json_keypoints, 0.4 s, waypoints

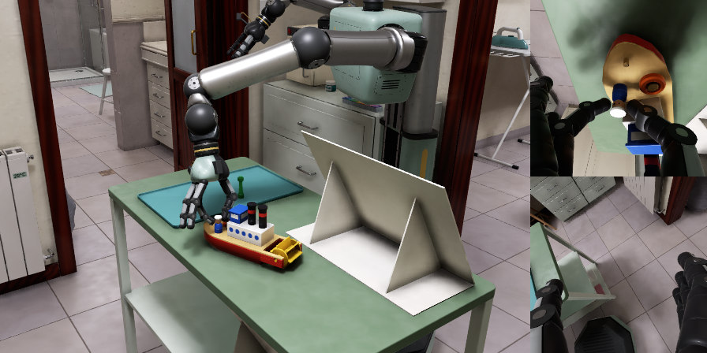R 372 -467 302, 68 4 -73, -15 -97 -20, 126, tips 0 -75 145, 23 74 147, 0 74 147, -23 74 147. L 656 436 78, -5 37 -93, -96 -26 -5, 18, tips 0 19 145, 23 -80 144, 0 -17 146, -23 -79 144. Base. Camera 900 1587 654, -28 -88 -37, -95 30 1
{"right": {"points": [290.2, -472.1, 390.3, 383.0, -396.6, 316.7, 360.4, -538.1, 288.0], "thumb": [0.0, -75.3, 145.1], "index": [23.0, 73.6, 146.7], "middle": [0.0, 73.6, 146.7], "ring": [-23.0, 73.6, 146.7]}, "left": {"points": [662.5, 391.7, 189.7, 638.0, 431.1, 77.5, 674.2, 440.9, 79.3], "thumb": [0.0, 18.7, 145.0], "index": [23.0, -79.7, 144.4], "middle": [0.0, -16.6, 146.4], "ring": [-23.0, -79.2, 144.3]}, "base": [0.0, 0.0, 0.000]}

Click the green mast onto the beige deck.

{"right": {"points": [290.2, -472.2, 390.1, 383.0, -396.7, 316.5, 360.5, -538.2, 288.0]}, "left": {"points": [662.4, 391.5, 204.2, 624.8, 427.6, 91.4, 687.5, 444.3, 94.5], "thumb": [0.0, 32.1, 145.0], "index": [23.0, -101.0, 130.3], "middle": [0.0, -30.3, 146.4], "ring": [-23.0, -101.0, 130.3]}, "base": [-0.1, 0.0, 0.001]}
